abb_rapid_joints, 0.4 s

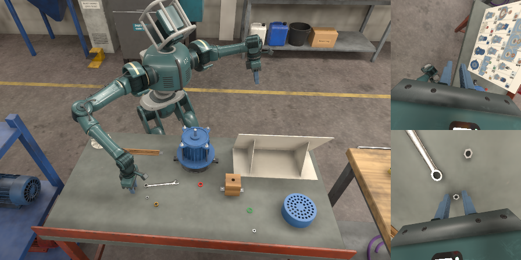R joints 99 75 -125 92 -89 64 -31, 411 -468 774, 0 0 -100, 74 -67 0, 28. L joints 99 65 -65 114 93 -111 -80, 416 311 1087, 26 6 -96, 76 -63 17, 19. Torso joints 336. Base. Camera 1162 -620 1839, -59 42 -69, 59 81 -1
T_ROB_R: MoveAbsJ [98.8,74.9,-124.7,92.3,-88.6,63.9,-31.3], vmax, fine, tool0;
T_ROB_R: g_MoveTo 28.4;
T_ROB_L: MoveAbsJ [98.7,64.8,-65.0,114.4,92.8,-111.2,-80.0], vmax, fine, tool0;
T_ROB_L: g_MoveTo 18.9;
Set_torso [336.1];
Set_base [0.0,0.0,0.0];

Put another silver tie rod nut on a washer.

T_ROB_R: g_MoveTo 0.4;
Set_base [-0.1,0.0,0.0];
